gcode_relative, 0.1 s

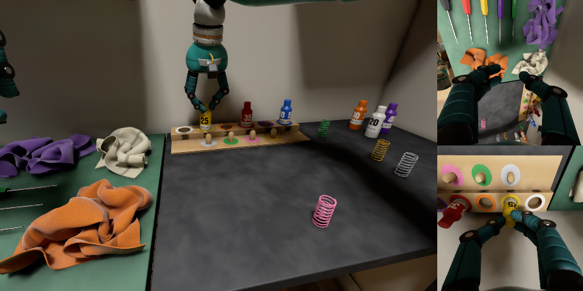R 663 -109 92, 27 0 -96, 1 100 0, 9, tips 0 -16 146, 12 9 146, -12 13 147. L 445 160 183, 34 -2 -94, 94 -6 34, 30, tips 0 24 145, 12 -24 146, -12 -23 146. Base. Head -14 29. Camera 191 -22 234, 85 -22 -48, -25 -97 0

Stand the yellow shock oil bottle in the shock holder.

T1 G91 G1 X0.0 Y0.0 Z0.0 A0.0 B0.0 C0.0 S12.4
T1 M100 (thumb) 0.0 -1.4 0.3
T1 M100 (index) 0.0 1.9 0.1
T1 M100 (middle) 0.0 1.2 0.1
T2 G91 G1 X0.0 Y0.0 Z0.0 A0.0 B0.0 C0.0 S29.6
